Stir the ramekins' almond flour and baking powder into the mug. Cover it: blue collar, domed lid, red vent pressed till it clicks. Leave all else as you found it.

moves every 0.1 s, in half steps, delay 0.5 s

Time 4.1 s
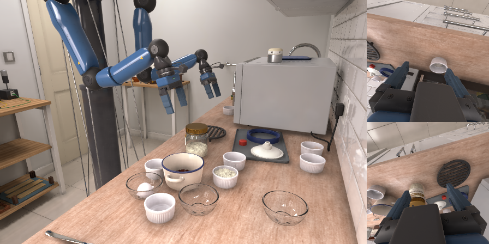C518 R492564484528596491547494588094e405537513 L540574583532590472548510587094e445543599

hold
R500500500502504499500 L499500502502504499500
R502498499504512499500 L497500503506512495500
R505498497509524497500 L496500505509526490500
R509496498514536496500 L496502507515540486500
R511496497521546494500 L498502508520550483500
R516494496525556493500 L500502508525558480500
R516494494525562493500 L502502507526564476500
R516494494526564491500 L505502506526566476500
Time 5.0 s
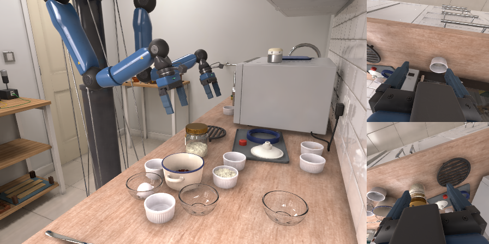C518 R493564483529595493559489580094e405537512 L540575584533590472561503579094e444543599

R516496494526564491500 L507502506528566477500
R516494496528564491500 L508502507530566477500
R516494496528564491500 L509502505530564477500
R517494492526564491500 L512502503530564477500
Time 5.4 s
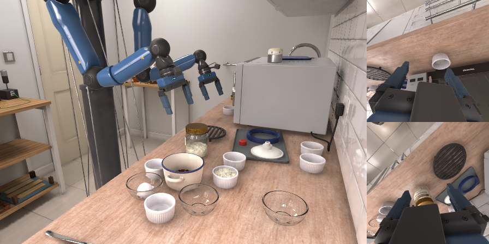C518 R496563482532595497585473545094e408536511 L540575585535590473588479543094e442543599

R517494492526564491500 L512504503529564479500
R517494492528564491500 L514502502529564479500
R516494494527562493500 L516502503530564477500
R517492492526562491500 L516502503532566478500
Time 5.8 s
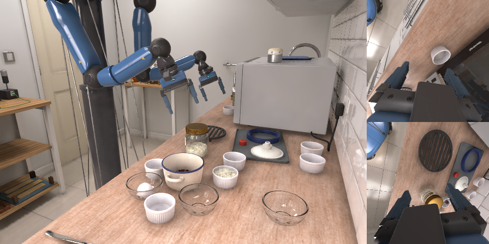C518 R499562482537593499593463499094e408535510 L542576586537589474592461497094e442543599

R515494492526564491500 L516502501533564481500
R515494492528564491500 L516502501531564480500
R516494494528564491500 L516502501531564480500
R515494492528564491500 L516502501533564481500
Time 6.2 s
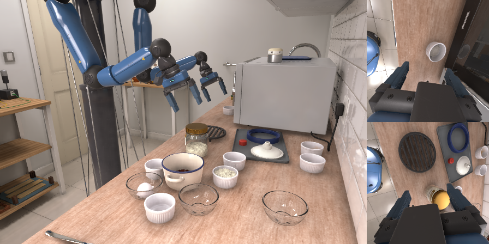C518 R503561480542591498578463449094e409535509 L545576587540588475570453446094e444543599

R515494492527564493500 L519502499533564479500
R515494492525564493500 L519502499533564479500
R514496494523558492500 L516502501532558482500
R512496495521550492500 L515500500527550485500
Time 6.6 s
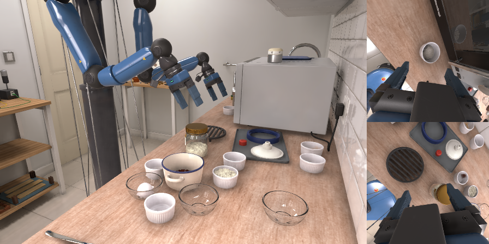C518 R507559478547588495541473413094e409534509 L548577587541588476527463411094e446543599

R507496496516538494500 L510500501520540487500
R505496497511526497500 L508500500515528492500
R503498497505514497500 L504500501507514496500
hold
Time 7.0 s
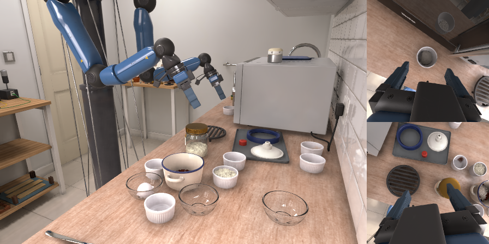C518 R510558476548587489494490401094e411534509 L553578587544587478478486403094e449543599

hold
L500500500500500500500
hold
hold
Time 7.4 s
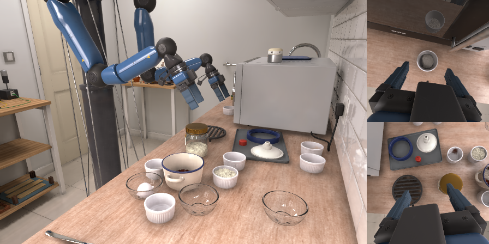C518 R512558475549586486473500404094e412533509 L554578587545587478456500410094e450543599

L502504499
L505510497
L509522497
L514534494501500498500
L519544493
L521550492
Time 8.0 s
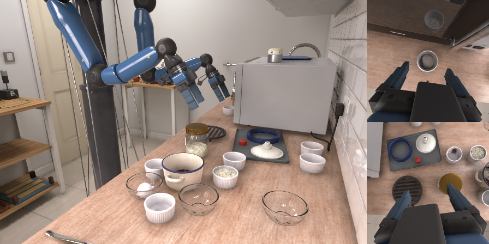C518 R512558475549586486473500404094e412533509 L555578587545587478456500410094e450543599

L519548491
L515538492500500500460
L510526495500500500460
L505514497500500500460
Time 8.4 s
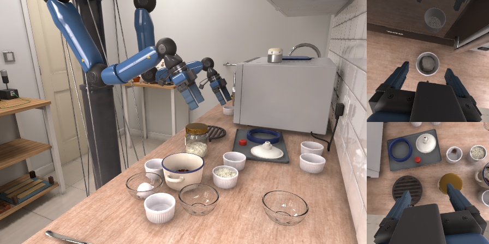C518 R511558475549586486473500404094e412533509 L558585585545586478456500410094e452543599

L502506499
hold
L500500500500500500460
L500498500500500500460
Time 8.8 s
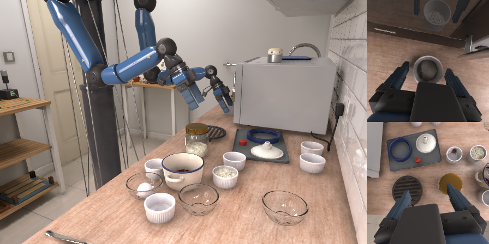C518 R512558475549586486473500404094e412533509 L561594584545586478456500410094e455543599

L500498500500500500490
L500498500500500500490
L500498500500500500490
hold
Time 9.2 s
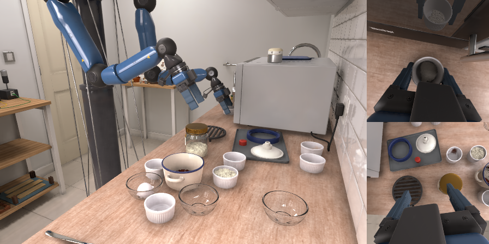C518 R512558475549586486473500404094e412533509 L562595583545586478456500410071e455543599

hold
hold
L498494501
L493486504
L485474508
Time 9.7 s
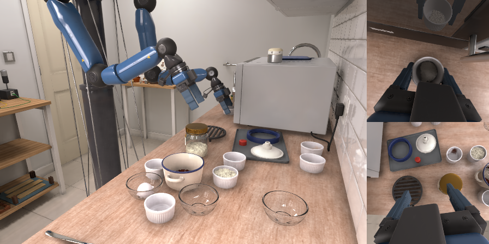C518 R512558475549586486473500404094e412533509 L562595583545587478456500410071e455543599

L478460510
L471444512
L466432515
L464422516
L466420515
L471426512
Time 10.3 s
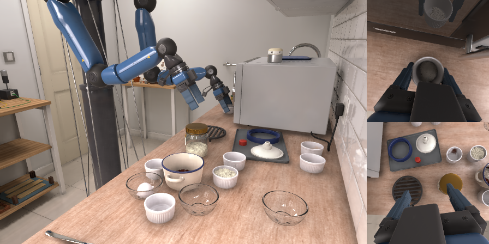C518 R512558475549586486473500404094e412533509 L560591585545586478456500410071e453543599

L478438510
L485456508
L490472505
L495486503
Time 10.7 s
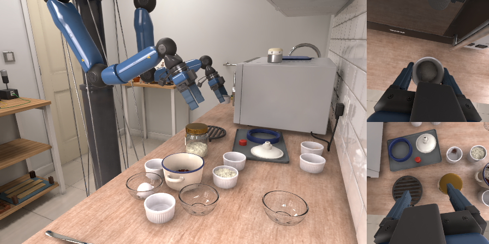C518 R512558475549586486473500404094e412533509 L552573588545586478456500410071e448543599

hold
hold
hold
B501498501
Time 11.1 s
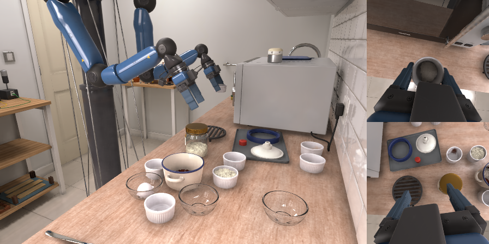C518 R512558475549586486473500404094e412533509 L548563590545587478456500410071e448543599

B503492504
B507484507
R497500497502500501500 B511476511
L496496493502500499500 B514468515
B517461519
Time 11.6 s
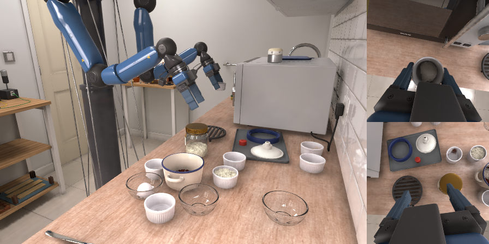C518 R512558475549586486473500404094e412533509 L548563590545587478456500410071e448543599

B520454521
B523449524
B524446526
B526443528
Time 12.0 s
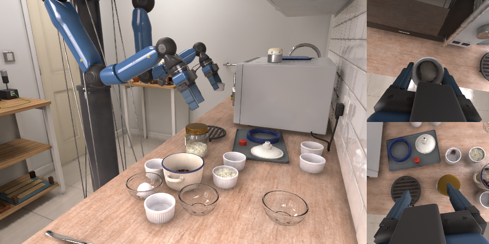C518 R511557472549587488476500403094e410533500 L544563587546586479458500409071e443543590

R501500498 L501500498 B527440529
B528438529
B528438529
B528439529
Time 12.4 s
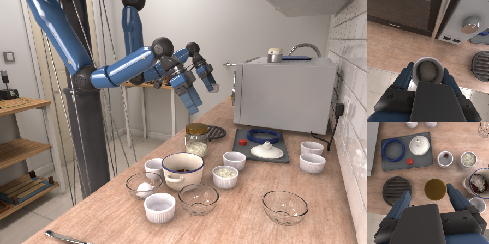C518 R510558457549587491482500402094e407533478 L535563575547586483465501406071e433543571

B527441529
B525444527
B523448525
B520454522
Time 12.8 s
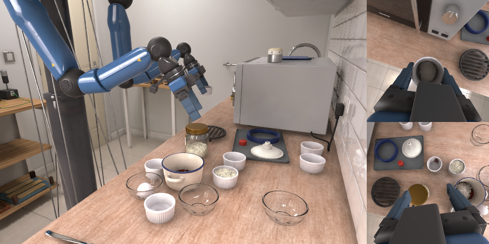C518 R509558440550587496491500400094e406533451 L524563559549586487473501404071e423543546

B518460519
B515466516
B511473513
B507481509
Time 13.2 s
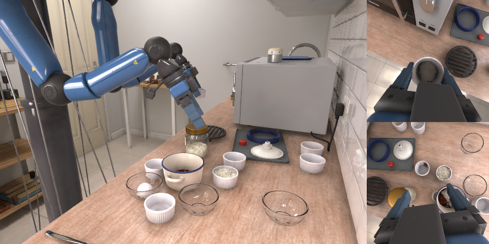C518 R511558421550587501501500400094e406533427 L514563542550586492483501402071e415543523

B505489505
hold
hold
hold
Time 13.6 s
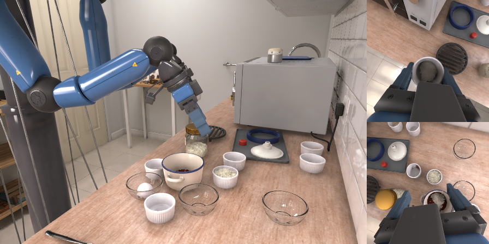C518 R513558412550587503506501400094e408533412 L510563532550586494487501401071e412543508

hold
R499500498
hold
hold
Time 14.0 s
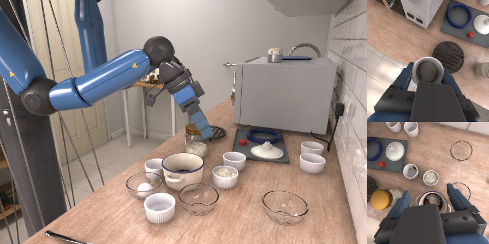C518 R513558410550587504507500400094e408533409 L509563530550586495489501401071e411543505

hold
hold
hold
R504510499499500502500
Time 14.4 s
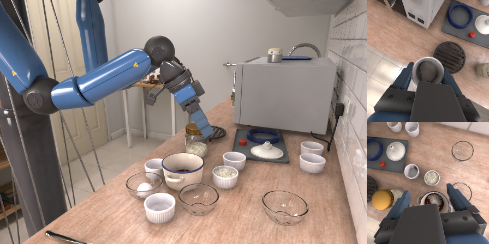C518 R513558411550587504507500400094e408533409 L509563531550586495489501401071e412543505

R510524495
R519540491501500504500
R526554491500500508500
R528560491498500508500
